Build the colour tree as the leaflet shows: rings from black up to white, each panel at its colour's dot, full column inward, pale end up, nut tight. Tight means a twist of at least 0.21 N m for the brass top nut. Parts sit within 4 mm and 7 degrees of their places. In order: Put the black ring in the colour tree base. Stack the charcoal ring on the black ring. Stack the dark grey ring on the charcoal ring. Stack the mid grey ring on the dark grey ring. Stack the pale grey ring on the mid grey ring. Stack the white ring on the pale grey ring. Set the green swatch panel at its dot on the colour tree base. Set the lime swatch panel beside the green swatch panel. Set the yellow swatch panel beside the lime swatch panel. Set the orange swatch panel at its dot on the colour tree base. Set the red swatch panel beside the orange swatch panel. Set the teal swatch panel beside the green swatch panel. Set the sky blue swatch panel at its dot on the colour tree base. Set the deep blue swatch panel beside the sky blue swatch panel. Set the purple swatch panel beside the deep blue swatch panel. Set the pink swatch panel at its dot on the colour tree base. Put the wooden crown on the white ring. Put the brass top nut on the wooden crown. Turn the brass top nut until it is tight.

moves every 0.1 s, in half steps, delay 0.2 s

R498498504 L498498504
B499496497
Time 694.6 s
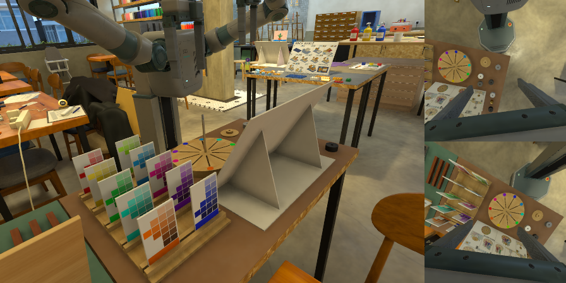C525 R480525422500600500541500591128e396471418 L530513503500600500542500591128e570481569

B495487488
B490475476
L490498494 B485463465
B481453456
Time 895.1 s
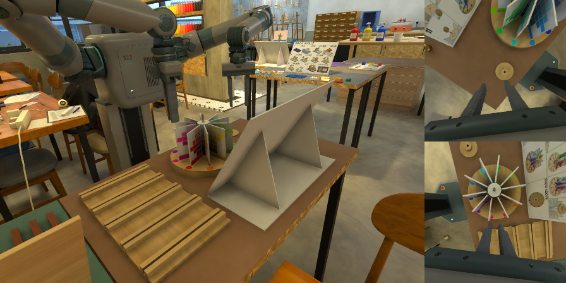C525 R462560422500600500546500411018e390472387 L518577497501600501400501499052e553491573

R387498375e355550476 L470574495
R391498379e364548486 L486552500
R397500385e378548493 L494530500
R409500400e400542499 L498516502
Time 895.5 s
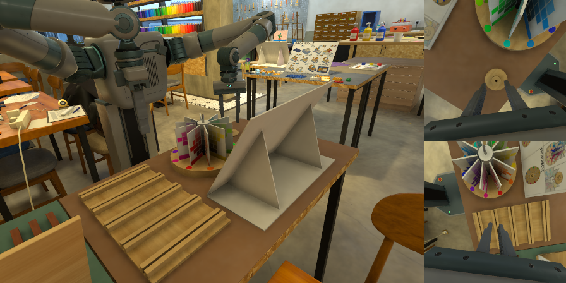C525 R444560401501600500546500411018e365479382 L510592494500600501400500499052e555498561

R428500418e424532502
R448498441
R469498465
R484498482
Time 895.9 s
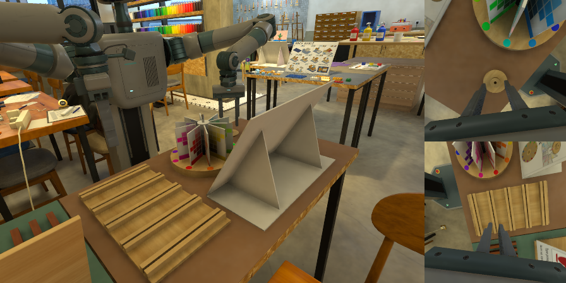C525 R430560385501600500546500411018e346486381 L510595494500600500400500499052e556501560

hold
hold
hold
hold
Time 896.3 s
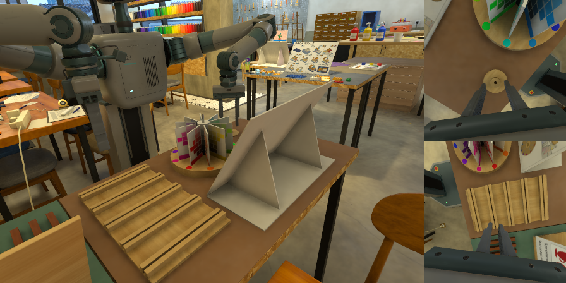C525 R427560382500600500546500411018e342488382 L510595494500600500400500499052e556501560

hold
hold
R500496504
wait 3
L498506500
L498514500
R500498502 L498524500
L498528502
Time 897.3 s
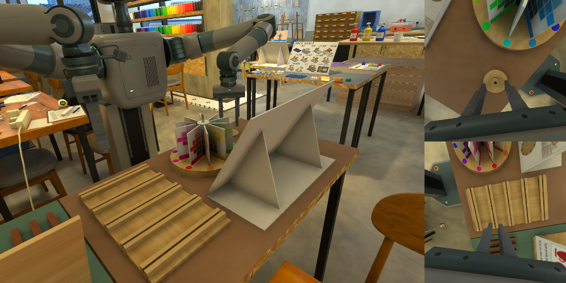C525 R427560382500600500546500411018e342488382 L510596494500600500400500499052e556501560

L498526502
L498520502
L498514502
hold
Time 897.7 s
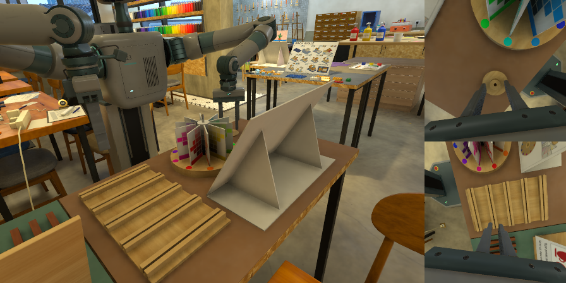C525 R427560382500600500546500411018e342488382 L510600494500600501400500499052e556504559

hold
L500500500
L500500500500500500460
L500500502500500500460
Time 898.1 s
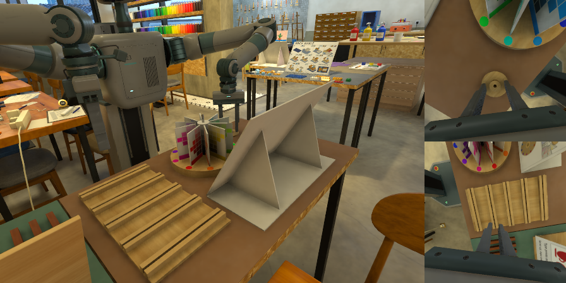C525 R427560382500600500546500411018e342488382 L509602494500600500400500499052e557505558

L500498502500500500460
hold
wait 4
L498492502
L498480502e498484502
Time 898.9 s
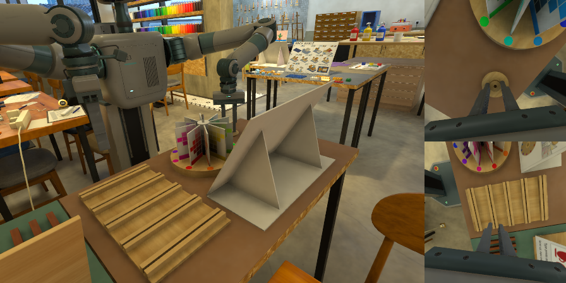C525 R427560382500600500546500411018e342488382 L510602494500600501400500499030e557505558

L498452500e494464504
L496420496
L489386480
L479364461
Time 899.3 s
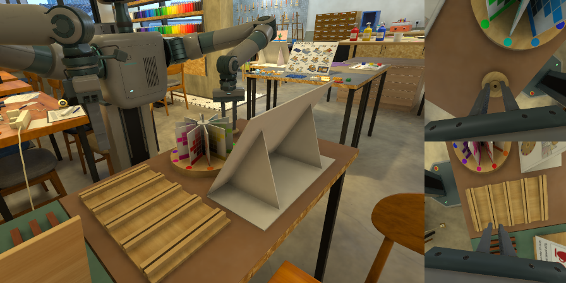C525 R427560382500600500546500411018e342488382 L510598494500600500400500499030e556503559

L466350427e466404441
L451346399e455398409
L438352374e443404380
L432368360e434418368
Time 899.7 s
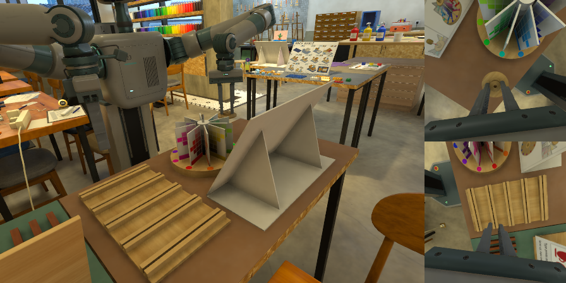C525 R427560382500600500546500411018e342488382 L506576486500600500400500499030e553491556

L428400354e432442360
L430432356e430462362
L436464368
L445484385
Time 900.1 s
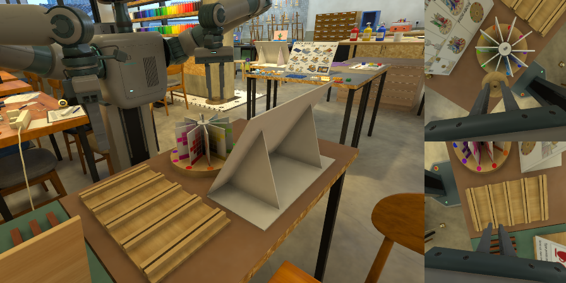C525 R427560382500600500546500411018e342488382 L496555463500600501400500499030e543476536

L458496411
L470500439
L483508464
L492514484
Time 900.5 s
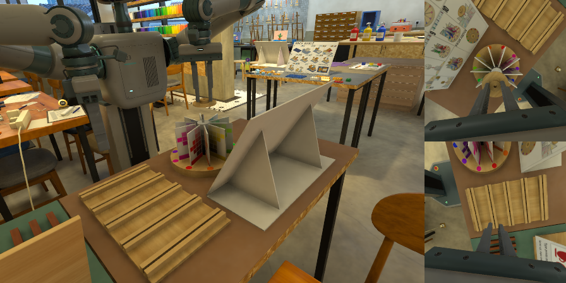C525 R427560382500600500546500411018e342488382 L487552444500600501400500499030e533473516

L498524496
L500528500
L500524502
L500516502
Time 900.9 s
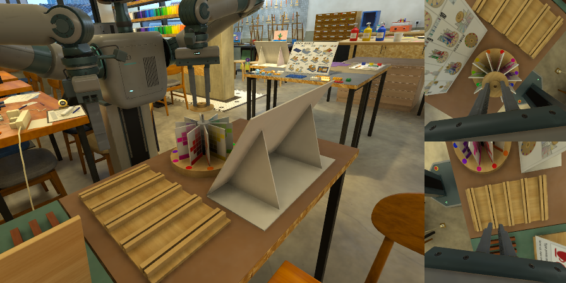C525 R427560382500600500546500411018e342488382 L485555441500600501400500499030e531475512

hold
hold
hold
hold
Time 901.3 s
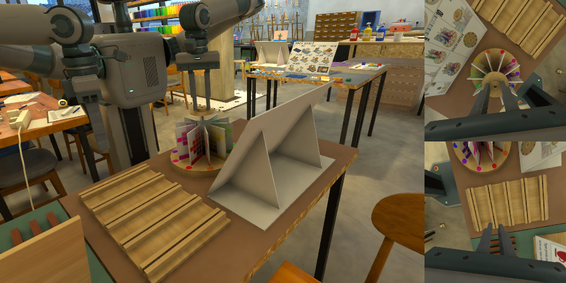C525 R427560382500600500546500411018e342488382 L485558441500600500400500499030e531477511

hold
L500502504
L500504504
L500508504
L500510502
L500512502
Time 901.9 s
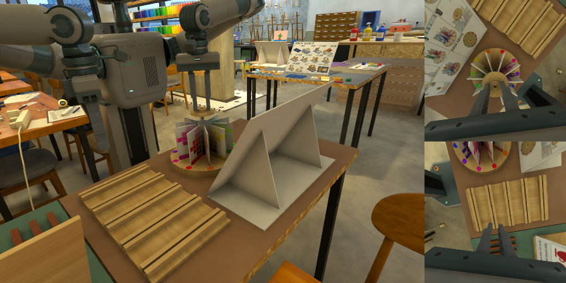C525 R427560382500600500546500411018e342488382 L485559441500600501400500499030e531477511

L500512502
L500512504
L500512504
L500512504
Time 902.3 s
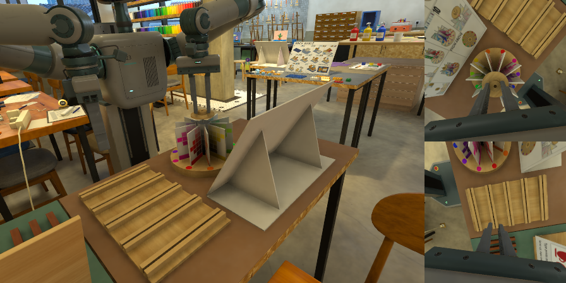C525 R427560382500600500546500411018e342488382 L485561441500600501400500499030e531478510

L500512502
L500512502
L500512502
L500512502
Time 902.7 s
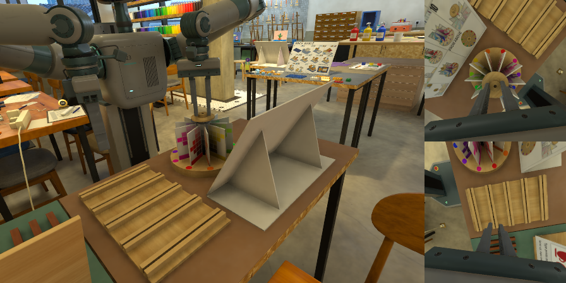C525 R427560382500600500546500411018e342488382 L485563441500600500400500499030e532479510

L500512504
L500512504
L500510504
hold
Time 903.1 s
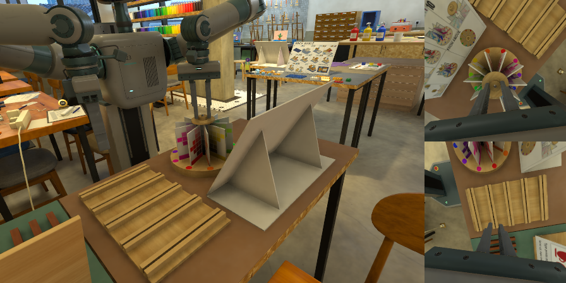C525 R427560382500600500546500411018e342488382 L485565441500600501400500499030e532481510

hold
hold
L500498504500500500517
hold
hold
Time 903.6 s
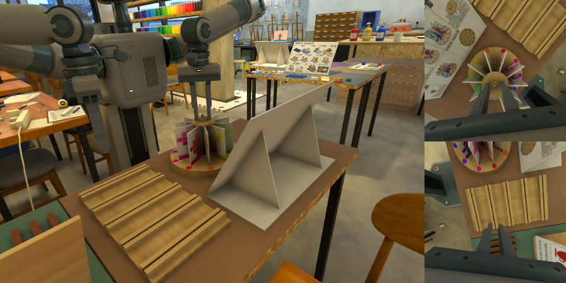C525 R427560382500600500546500411018e342488382 L485567441500600500400500499030e532482509

hold
hold
L500488502
L502476504
L514458514498504500500
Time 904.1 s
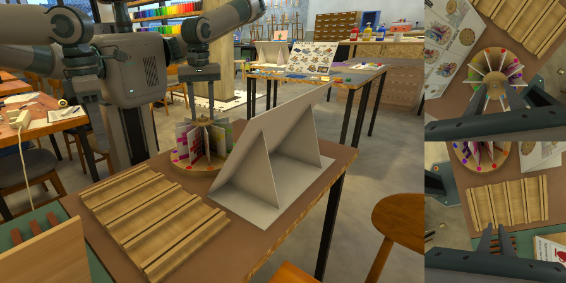C525 R427560382500600500546500411018e342488382 L485567441500600501400500499047e533482510

L531448527498510500500e513476540
L561456548500520500500
L590472568500528500500
L616488579500538500500
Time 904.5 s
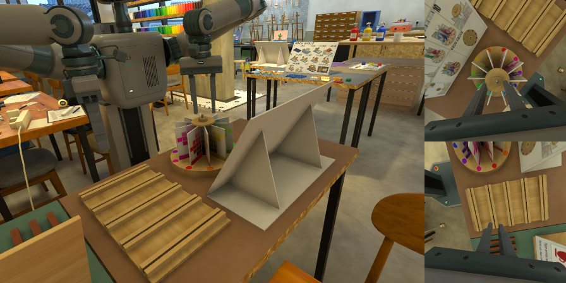C525 R427560382500600500546500411018e342488382 L488560443500600500400500503047e533479513

L636496582500542500500
L646498578502546500500e559536612
L652498570502548500500e549536605
L656498558502548498500
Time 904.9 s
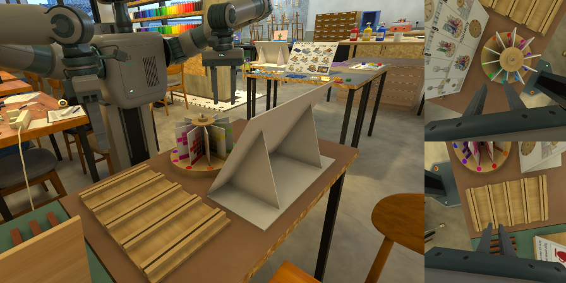C525 R427560382500600500546500411018e342488382 L507558455500600500403500523047e543481529

L657500546500548498500
L661500532500548498500
L663500520500548498500
L664504507500548498500
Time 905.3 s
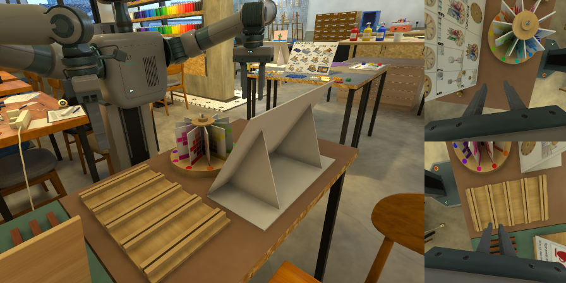C525 R427560382500600500546500411018e342488382 L533558464500600500413500549047e550487546

L666512495500548498500e508534484
L664538483500546498500e505544462
L657568474500544498500e500552442
L635604470500538498500
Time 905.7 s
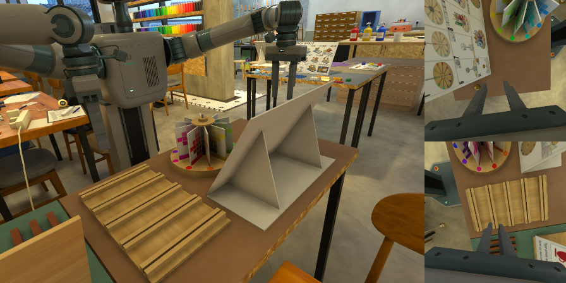C525 R427560382500600500546500411018e342488382 L560559464499600500429499571047e553493550

L611626471500532496500
L577632478500522496500
L548622483498514496500
L524600489
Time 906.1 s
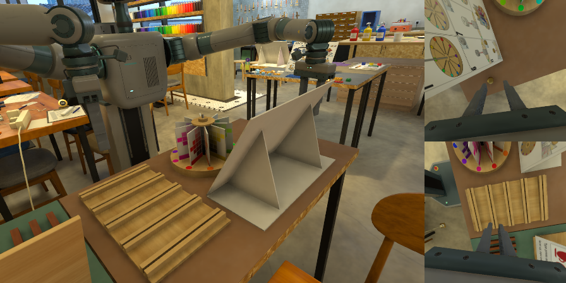C525 R427560382500600500546500411018e342488382 L582576460498600501446498584047e553503541

L508576494
L502548498
L500528500
hold
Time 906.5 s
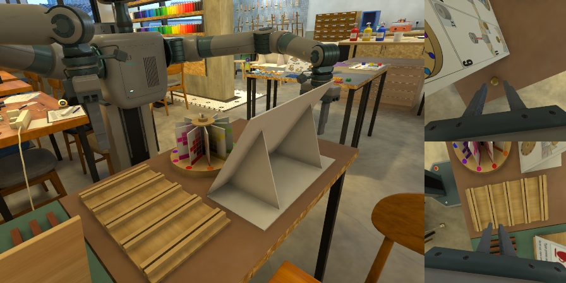C525 R427560382500600500546500411018e342488382 L586592458499600500449499586047e553514536

hold
hold
hold
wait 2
L498498500
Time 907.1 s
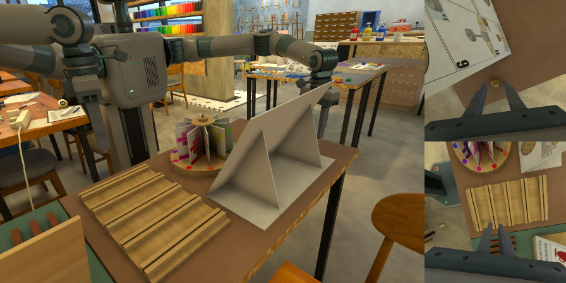C525 R427560382500600500546500411018e342488382 L586595458500600500449500586047e554516536

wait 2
L498508502
L500518504
L500528504
L502532504
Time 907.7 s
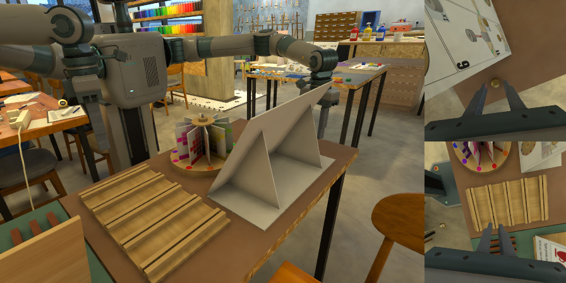C525 R427560382500600500546500411018e342488382 L586595458500600500449500586047e553516536

L500532502
L500526502
L500516502
L500510502
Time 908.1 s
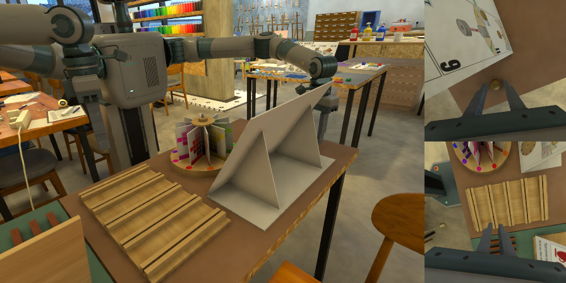C525 R427560382500600500546500411018e342488382 L587601458500600500449500586047e553519536

hold
hold
hold
L498498502500500500460
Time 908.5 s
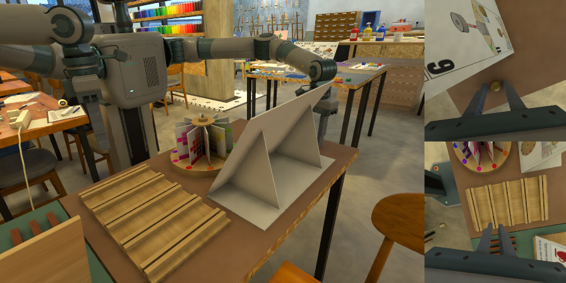C525 R427560382500600500546500411018e342488382 L587603458500600500449500586047e553520535

L498498502500500500460
L498498502500500500467
hold
hold
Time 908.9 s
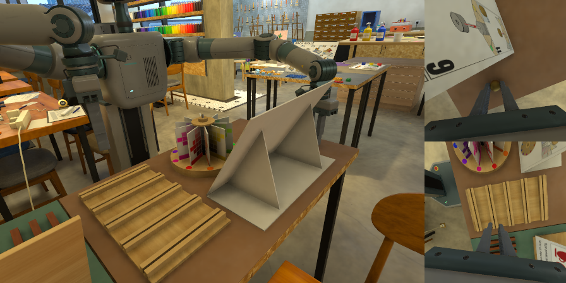C525 R427560382500600500546500411018e342488382 L587603458500600500449500586029e553520535

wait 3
L492490508500496500500
L482478514500490500500
L459446533500470500500
L433416552500452500500
L406386567500430500500e513422594
L386372577500416502500e507412598
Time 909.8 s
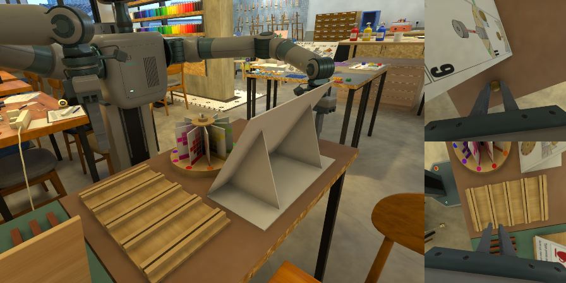C525 R427560382500600500546500411018e342488382 L584600460500600500444500583029e554518539

L372366576500404502500
L368364568500400504500
L366368558500396504500
R500498502 L367376544500394504500
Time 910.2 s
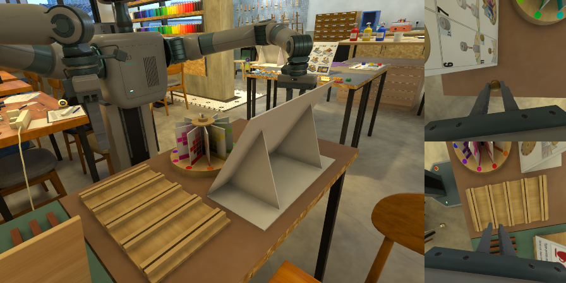C525 R427560382500600500546500411018e342488382 L568581470501600499414501552029e556504555

L365388532502392502500e476414513
L366414518502390502500e472410493
L366442504502388502500e469416473
L368468486500386502500e469428453
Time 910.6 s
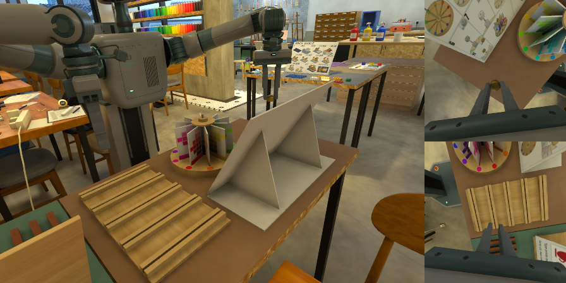C525 R427560382500600500546500411018e342488382 L546561478501600499400501495029e554491564

L369484470500384502500e466434433
L371492454500384502500e462438411
L370496436500384502500e451436393
L372498418500382502500
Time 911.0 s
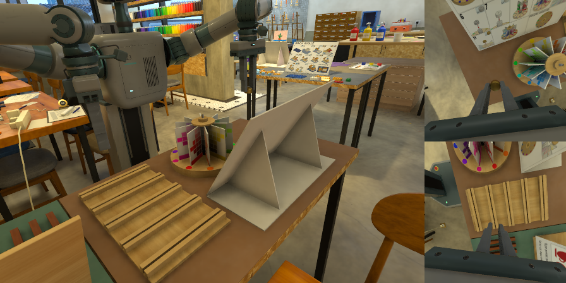C525 R427560382500600500546500411018e342488382 L525554477501600500423501436029e549478558

L375498399500380500500
L381498387498382500500
L391498383498390500500e406450361
L409498390498406500500e403454379
